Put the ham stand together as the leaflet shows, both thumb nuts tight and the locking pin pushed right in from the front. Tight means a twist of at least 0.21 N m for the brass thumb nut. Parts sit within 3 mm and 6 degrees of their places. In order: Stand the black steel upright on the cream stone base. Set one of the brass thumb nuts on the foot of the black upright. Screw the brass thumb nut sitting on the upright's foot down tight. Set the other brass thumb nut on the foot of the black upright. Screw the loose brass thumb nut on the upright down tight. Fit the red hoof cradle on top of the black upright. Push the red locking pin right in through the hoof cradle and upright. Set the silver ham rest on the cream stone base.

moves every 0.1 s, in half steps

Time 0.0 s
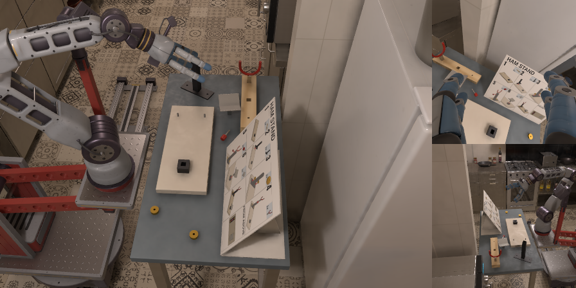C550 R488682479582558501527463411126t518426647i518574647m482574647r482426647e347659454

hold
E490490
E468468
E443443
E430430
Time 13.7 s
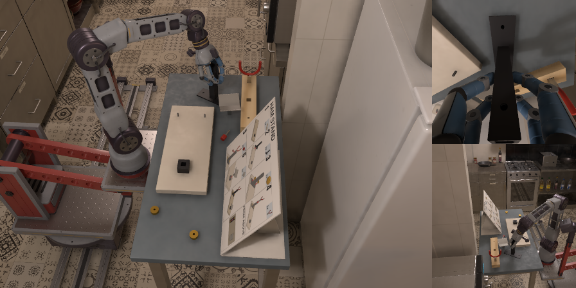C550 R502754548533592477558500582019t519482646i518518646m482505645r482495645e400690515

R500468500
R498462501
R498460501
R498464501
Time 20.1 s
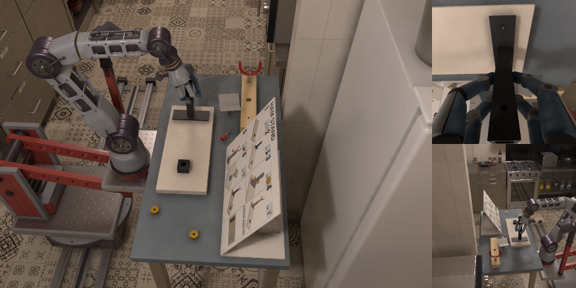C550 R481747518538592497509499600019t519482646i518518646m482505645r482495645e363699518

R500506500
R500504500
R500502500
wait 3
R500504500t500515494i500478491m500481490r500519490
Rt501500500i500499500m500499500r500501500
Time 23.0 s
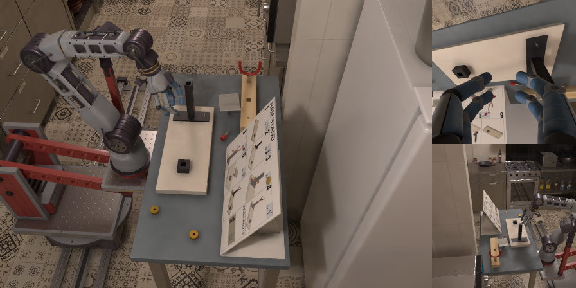C550 R465743497535592482530507595038t519473646i518527647m482527647r482473647e353706533

R542534380490532498500
R544534379489530496500
R540532379488530494500
R537532378489530496500
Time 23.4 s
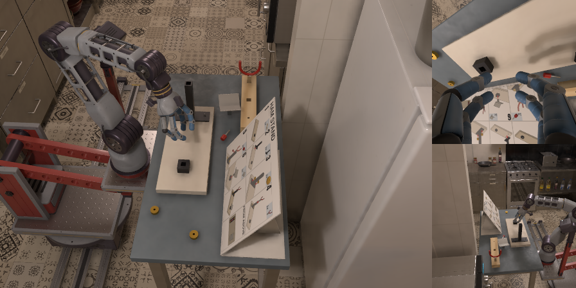C550 R473749473532590470549511586038t519473646i518527647m482527647r482473647e370699540

R537532378491528495500
R539532377491528495500
R536530376491528495500
R533530375493528495500
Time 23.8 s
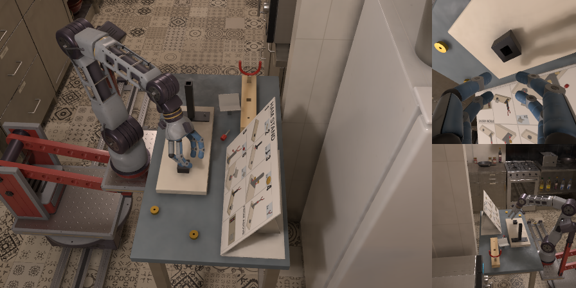C550 R480755448527587460565514575038t519473646i518527647m482527647r482473647e388693534

R526528374493526490500
R515528373494524487500
R505526371493522486500
R498528370494522483500
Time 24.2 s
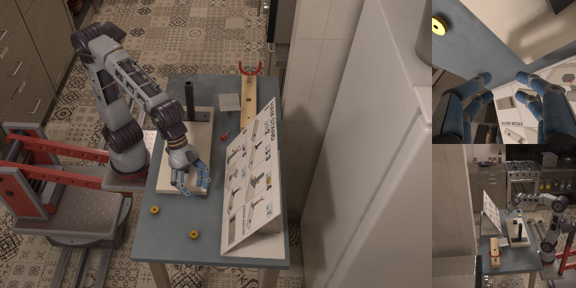C550 R482760423527584453577510563038t519473646i518527647m482527647r482473647e403690524

R493528370493522481500
R493530379493520481500
R496532393491516482500
R500530422493512486500
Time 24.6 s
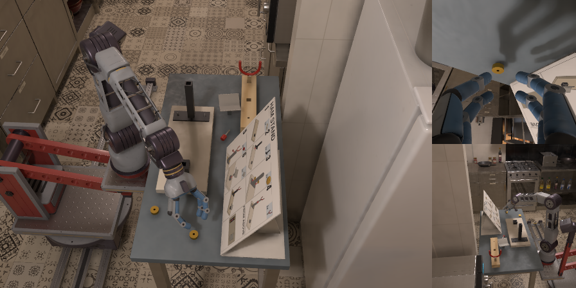C550 R481765402531579447585503553038t519473646i518527647m482527647r482473647e412691512

R504524454
R506516480
R503508492
hold
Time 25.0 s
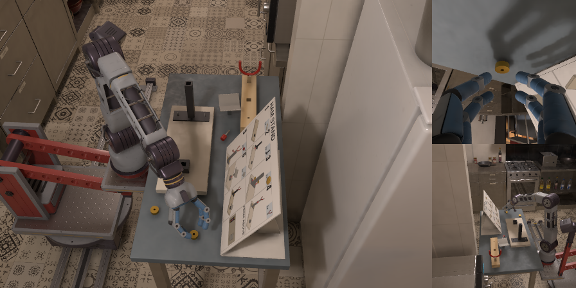C550 R481768396532577445586501551038t519473646i518527647m482527647r482473647e414691507

hold
hold
R499506498500502500500
R500514496
R502526490
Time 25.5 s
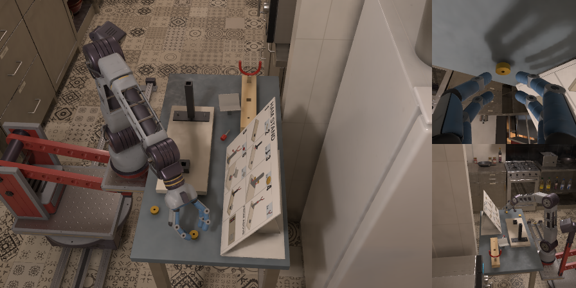C550 R481770395531577445587501550038t519473646i518527647m482527647r482473647e415691506

R503530488
R504526489
R502514495
R501506497
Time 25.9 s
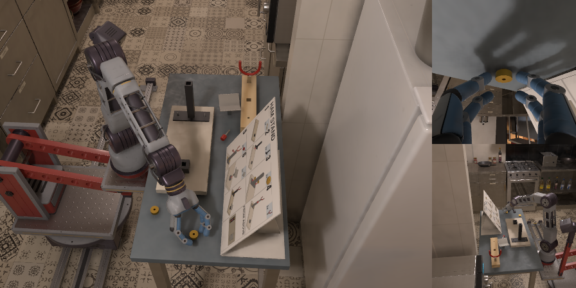C550 R482774393531577444587501550038t519473646i518527647m482527647r482473647e417692503

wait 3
Rt500503500i500496500m500496500r500504500
Rt500504500i500495500m500495500r500505500
Rt500504500i500495500m500495500r500505500
Rt500504500i500495500m500495500r500505500
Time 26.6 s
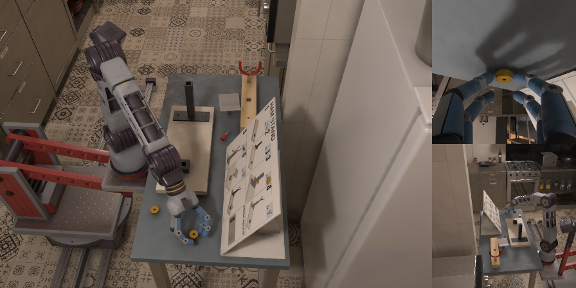C550 R482774393531577444587501550030t519477646i518523647m482523647r482477647e417692503

Rt500504500i500495500m500495500r500505500
Rt500504500i500495500m500495500r500505500
Rt500504500i500499500m500495500r500505500
Rt500499500m500495500r500505500
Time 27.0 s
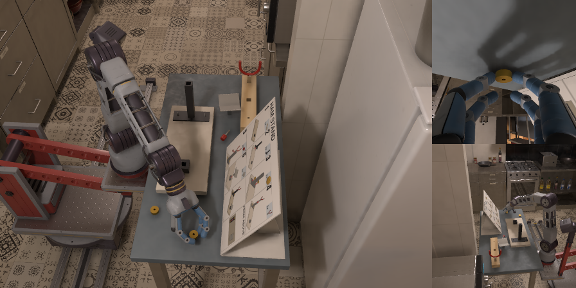C550 R482774393531577444587501550024t519480647i518520647m482518647r482483647e417692503

Rm500495500r500505500
Rm500495500r500505500
Rm500495500r500505500
Rm500495500r500505500
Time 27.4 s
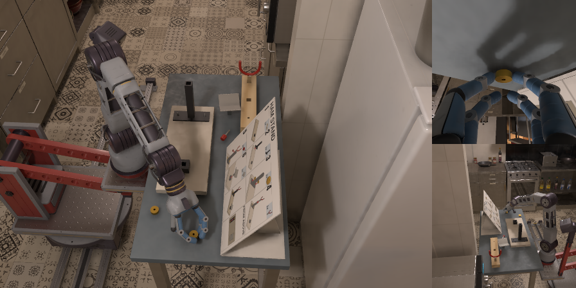C550 R482774393531577444587501550026t519479647i518521647m482512647r482488647e417692503

Rm500495500r500505500
Rm500495500r500505500
Rm500495500r500505500
Rt500511497i500483494m500486493r500514493
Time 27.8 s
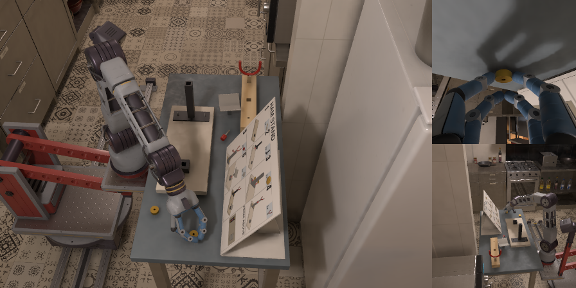C550 R482774393531577444587501550026t519479647i518521647m482508647r482493647e417692503

Rt500521491i500469485m500473482r500527482
Rt500529486i500460477m500464472r500536472
R500498500t500528485
R500492500t500528485m500465474r500535474
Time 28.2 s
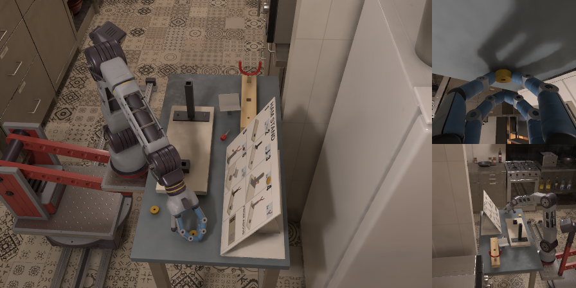C550 R482774393531577444587501550020t519481646i518518646m482505645r482496645e417692503

R500482500t500528486
R500474500i500461477
R500472500
R500478500
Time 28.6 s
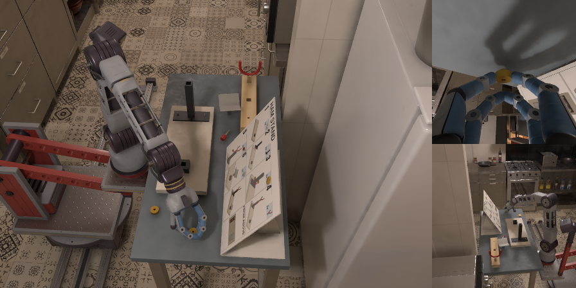C550 R482770393531577445587501550020t519482645i518518646m482505645r482496645e416692504

R500484500
R500494500
hold
hold
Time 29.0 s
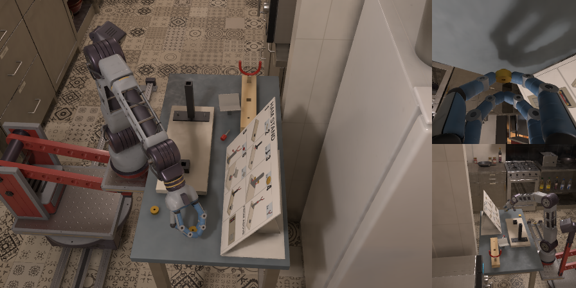C550 R482768393531577444587501550020t519482645i518518646m482505645r482496645e416691505

R500498500
Re496510502
Re494520505
Re491530504
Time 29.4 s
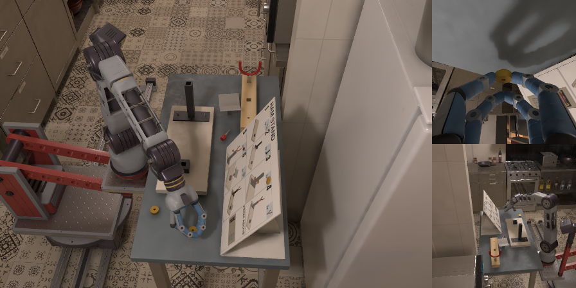C550 R482768393531577444587501550020t519482645i518518646m482505645r482496645e415693505

Re489534505
Re489534505
Re491530504
R500500500e494522501
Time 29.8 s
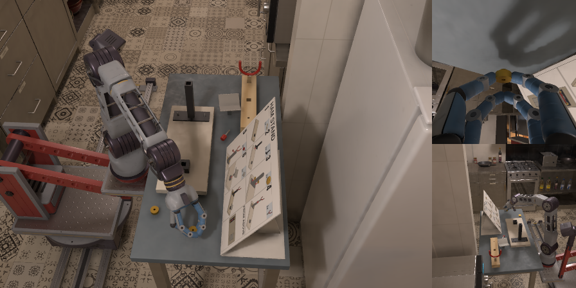C550 R482768393531577444587501550020t519482645i518518646m482505645r482496645e413700506

Re496512502
hold
hold
hold
R501496517501498502500
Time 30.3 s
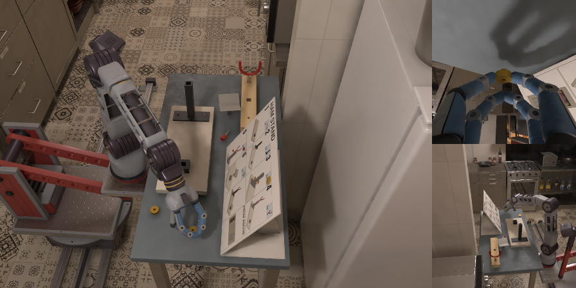C550 R482768393531577445587501550020t519482645i518518646m482505645r482496645e413701506

R501492539502494504500
R504482573502490508500
R505478599503486512500
R508470618503482512500
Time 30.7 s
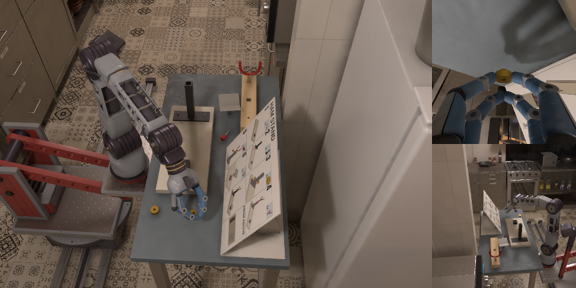C550 R483765409531580448582505557020t519482645i518518646m482505645r482496645e408700514

R504472624503482512500
R499470627502482508500
R492472628500482504500
R483474628498480501500
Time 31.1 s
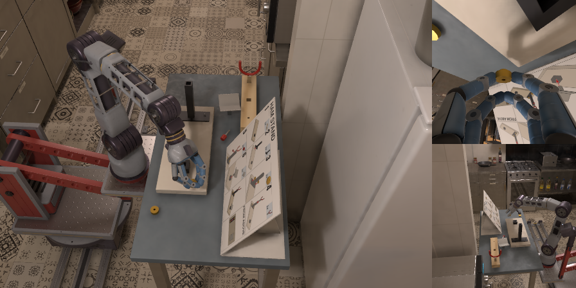C550 R482759434533581452574509566020t519482645i518518646m482505645r482496645e395701528

R475478627498478501500
R470482627497476499500
R472490627499474498500
R475498627499472498500
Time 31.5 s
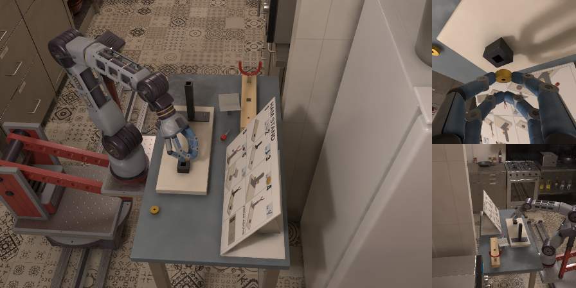C550 R477756460541579456563510577020t519482645i518518646m482505645r482496645e376706540

R475504627499470498500
R471506629499468498500
R466510627502466499500
R460510625504464498500
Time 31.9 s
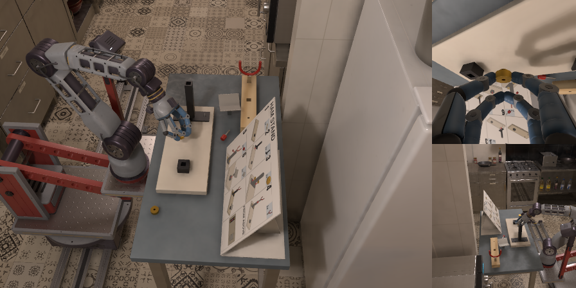C550 R471757485551578465545511589020t519482645i518518646m482505645r482496645e353715539

R459510624505464497500
R468506619509462496500
R480506616511462495500
R497508606511466495500
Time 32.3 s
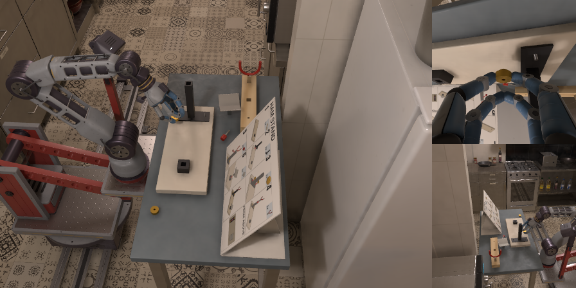C550 R466759508560578482522505597020t519482645i518518646m482505645r482496645e336725522

R509512593509470496500
R514514562508480498500
R509512533504488500500
R503510512502496499500
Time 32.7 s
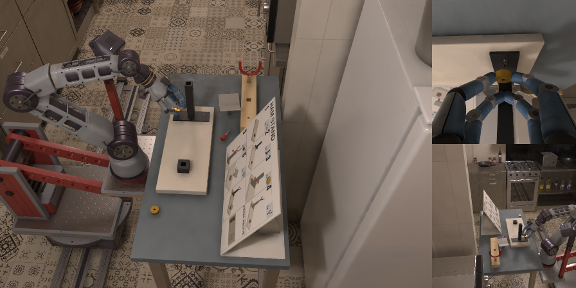C550 R468761519563577492510502599020t519482645i518518646m482505645r482496645e337725506

hold
hold
hold
R500502500t499527486i501461477
R498504501503500501500i501461477
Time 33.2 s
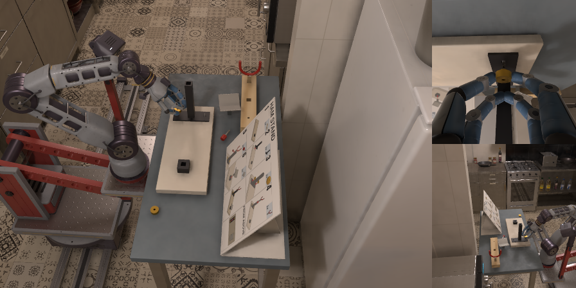C550 R468762519563577492510501599020t519482645i518518646m482505645r482496645e336726505

R498506501i501461477
R498506501i501461477
hold
hold
